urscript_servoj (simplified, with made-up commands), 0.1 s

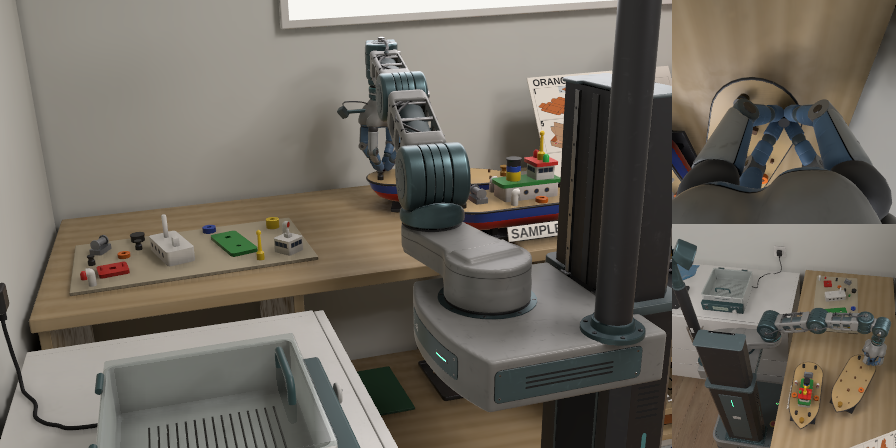R joints 79 18 60 27 9 93 28, 15 -687 99, 1 0 -100, -69 -72 0, 8, tips 0 -13 157, 13 0 157, 0 14 157, -14 0 157. Torso joints 577. Base. Camera 548 1013 557, -22 -92 -32, -97 25 -4
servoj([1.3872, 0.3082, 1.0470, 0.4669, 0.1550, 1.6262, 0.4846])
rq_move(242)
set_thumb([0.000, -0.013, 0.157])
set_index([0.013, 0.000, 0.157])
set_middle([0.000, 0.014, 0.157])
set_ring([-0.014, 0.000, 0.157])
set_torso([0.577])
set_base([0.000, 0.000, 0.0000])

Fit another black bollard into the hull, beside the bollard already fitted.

servoj([1.3673, 0.3318, 1.0560, 0.4640, 0.1732, 1.6193, 0.4629])
rq_move(255)
set_thumb([0.000, -0.006, 0.154])
set_index([0.001, 0.001, 0.151])
set_middle([0.000, 0.001, 0.151])
set_ring([-0.003, 0.001, 0.152])
set_base([0.000, 0.000, -0.0001])
